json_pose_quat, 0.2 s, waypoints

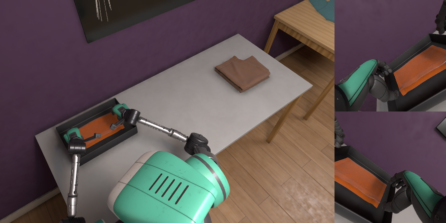R 641 -130 155, 27 5 -96, 96 5 28, 56, tips 15 11 124, 21 82 126, 4 82 125, -12 82 122, -28 84 109. L 642 96 151, 27 -4 -96, -96 6 -27, 56, tips 15 -11 124, 21 -82 125, 4 -82 126, -12 -82 122, -28 -84 109. Base. Camera -167 109 1279, 49 -35 -80, -58 -81 0
{"right": {"position": [0.641, -0.130, 0.155], "rotation": [0.084, 0.682, 0.718, 0.112], "gripper": 0.056, "thumb": [0.015, 0.011, 0.124], "index": [0.021, 0.082, 0.126], "middle": [0.004, 0.082, 0.125], "ring": [-0.012, 0.082, 0.122], "little": [-0.028, 0.084, 0.109]}, "left": {"position": [0.642, 0.096, 0.151], "rotation": [0.085, -0.676, 0.724, -0.108], "gripper": 0.056, "thumb": [0.015, -0.011, 0.124], "index": [0.021, -0.082, 0.125], "middle": [0.004, -0.082, 0.126], "ring": [-0.012, -0.082, 0.122], "little": [-0.028, -0.084, 0.109]}, "base": [0.000, 0.000, 0.000]}

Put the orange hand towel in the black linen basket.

{"right": {"position": [0.638, -0.131, 0.161], "rotation": [0.087, 0.681, 0.719, 0.112], "thumb": [0.015, 0.012, 0.124], "ring": [-0.012, 0.083, 0.121], "little": [-0.028, 0.084, 0.110]}, "left": {"position": [0.639, 0.096, 0.158], "rotation": [0.084, -0.675, 0.724, -0.108], "gripper": 0.055, "index": [0.020, -0.082, 0.125], "ring": [-0.013, -0.083, 0.121]}}
